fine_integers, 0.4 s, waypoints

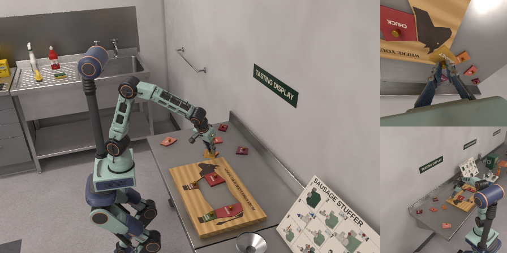R 522 -102 121, 31 27 -91, -64 77 1, 15. Base. Camera 155 -1556 1142, 15 85 -50, 98 -19 -2
52210,-10211,12055,-9331,25769,2117,1473,0,0,0

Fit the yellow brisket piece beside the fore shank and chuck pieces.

46395,-22903,10326,-14174,23872,3054,723,-27,11,0
